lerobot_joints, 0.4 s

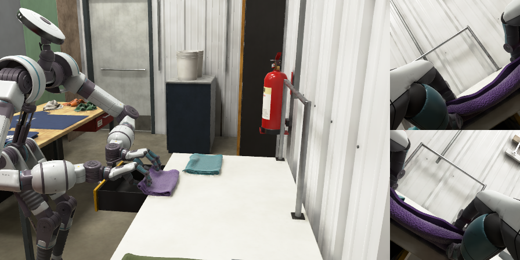R joints 20 44 -25 113 -44 -29 83, 693 -270 835, 74 5 -67, 67 6 74, 5, tips 22 46 152, 32 72 155, 6 71 154. L joints 72 25 -95 106 -37 -80 98, 692 -94 837, 73 -7 -68, -67 7 -73, 4, tips 20 -45 153, 27 -71 154, 5 -70 154. Torso joints 487. Base. Camera 1114 -1736 1502, -13 96 -26, 99 13 0
{"right_j1.pos": 19.6, "right_j2.pos": 44.4, "right_j3.pos": -25.0, "right_j4.pos": 113.1, "right_j5.pos": -44.0, "right_j6.pos": -29.1, "right_j7.pos": 83.3, "right_grip.pos": 4, "right_thumb_x.pos": 22.4, "right_thumb_y.pos": 45.8, "right_thumb_z.pos": 152.4, "right_index_x.pos": 31.5, "right_index_y.pos": 71.7, "right_index_z.pos": 154.7, "right_middle_x.pos": 5.8, "right_middle_y.pos": 70.9, "right_middle_z.pos": 154.1, "left_j1.pos": 71.9, "left_j2.pos": 24.8, "left_j3.pos": -95.0, "left_j4.pos": 105.6, "left_j5.pos": -37.5, "left_j6.pos": -79.8, "left_j7.pos": 98.4, "left_grip.pos": 4, "left_thumb_x.pos": 20.3, "left_thumb_y.pos": -45.5, "left_thumb_z.pos": 152.5, "left_index_x.pos": 26.8, "left_index_y.pos": -70.8, "left_index_z.pos": 154.5, "left_middle_x.pos": 4.8, "left_middle_y.pos": -69.8, "left_middle_z.pos": 154.1, "t1.pos": 486.8, "forward.pos": 0.0, "left.pos": 0.0, "turn_left.pos": 0.0}

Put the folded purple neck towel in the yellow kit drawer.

{"right_j1.pos": 22.3, "right_j2.pos": 50.1, "right_j3.pos": -28.3, "right_j4.pos": 117.5, "right_j5.pos": -34.4, "right_j6.pos": -34.6, "right_j7.pos": 79.7, "right_grip.pos": 0, "right_thumb_x.pos": 25.4, "right_thumb_y.pos": 75.9, "right_thumb_z.pos": 139.3, "right_index_x.pos": 29.1, "right_index_y.pos": 49.4, "right_index_z.pos": 145.5, "right_middle_x.pos": 6.2, "right_middle_y.pos": 60.4, "right_middle_z.pos": 149.1, "left_j1.pos": 73.3, "left_j2.pos": 25.4, "left_j3.pos": -93.5, "left_j4.pos": 109.6, "left_j5.pos": -31.8, "left_j6.pos": -81.5, "left_j7.pos": 94.9, "left_grip.pos": 0, "left_thumb_x.pos": 25.7, "left_thumb_y.pos": -77.2, "left_thumb_z.pos": 138.7, "left_index_x.pos": 29.1, "left_index_y.pos": -48.4, "left_index_z.pos": 144.7, "left_middle_x.pos": 6.6, "left_middle_y.pos": -59.2, "left_middle_z.pos": 148.8, "t1.pos": 486.6, "forward.pos": -0.1, "left.pos": -0.2, "turn_left.pos": 0.0}
